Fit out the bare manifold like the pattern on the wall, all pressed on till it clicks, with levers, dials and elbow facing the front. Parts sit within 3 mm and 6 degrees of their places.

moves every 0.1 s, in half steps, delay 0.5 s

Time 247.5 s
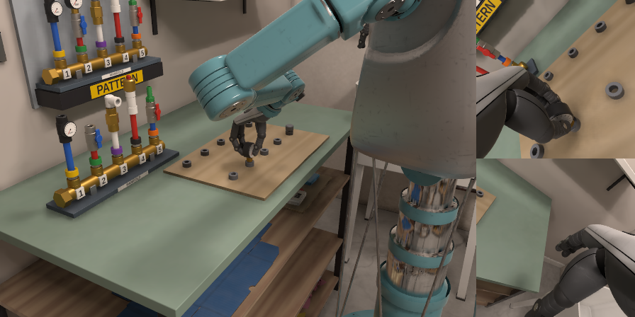C525 R606566595500600500436500577096t515488623i521606624m504606625e673568568 L508618520500600500587500451014t515468624i521439625m504438625e494555445

L398422466
L383432462
L379438460
L377442459
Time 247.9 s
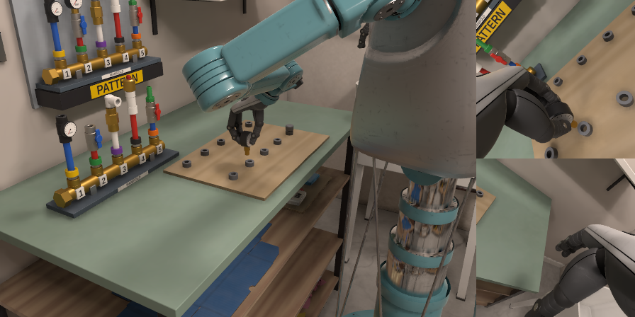C525 R606566595500600500436500577096t515488623i521606624m504606625e673568568 L503605518500600500587500451014t515468624i521439626m505439625e490547442

L377444459
L377444459
L377444460
L377444460e501468484
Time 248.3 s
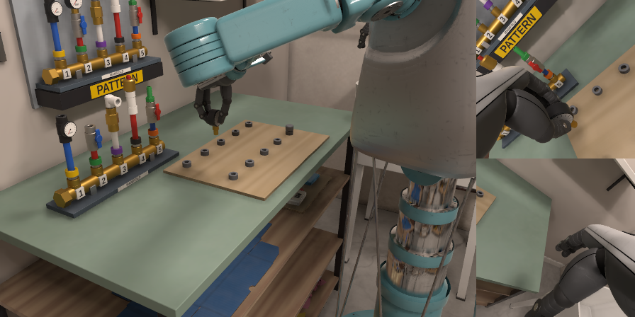C525 R606566595500600500436500577096t515488623i521606624m504606625e673568568 L480590511500600500587500451014t515468624i521439626m505439625e486532426

L377444459
L374448458
R500500500 L377462460
L395498465
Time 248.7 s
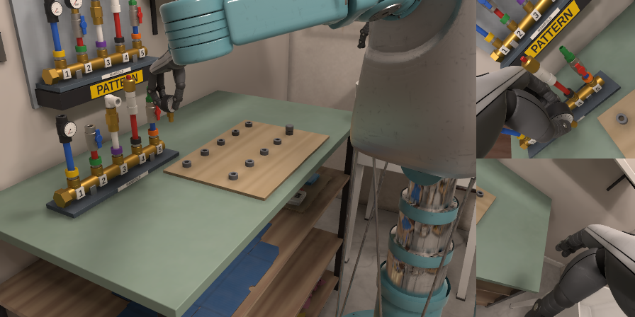C525 R606566595500600500436500577096t515488623i521606624m504606625e673568568 L454578502501600500587500451014t515468624i521439626m505439625e487523417

L419534474
L455548484
L481540493
L497522499
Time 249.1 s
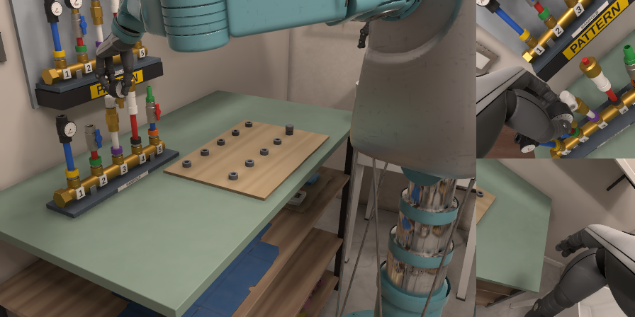C525 R606566595500600500436500577096t515488623i521606624m504606625e673568568 L427567493501600500587499451014t515468624i521439626m505439625e486520419

hold
hold
hold
L502504499499502503500t504471488i499519492m500511495
